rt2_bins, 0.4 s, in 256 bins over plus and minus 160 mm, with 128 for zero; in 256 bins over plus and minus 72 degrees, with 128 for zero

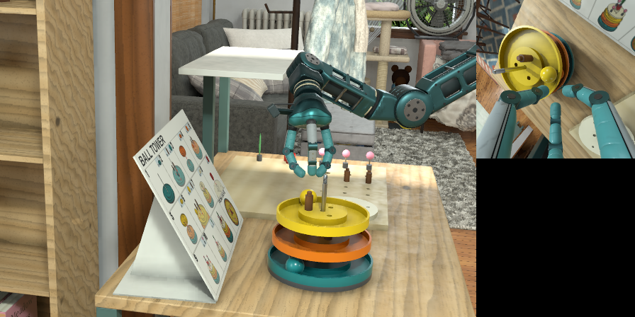R 546 333 179, -12 36 -93, 16 -91 -37, 26, tips 0 -21 153, 19 11 152, -18 11 152. Base. Camera 431 1729 585, 18 -95 -27, -98 -20 3

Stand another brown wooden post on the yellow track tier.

0 127 55 113 120 131 109 208 128 127 128 128 128 128 127 128 128 128 128 128
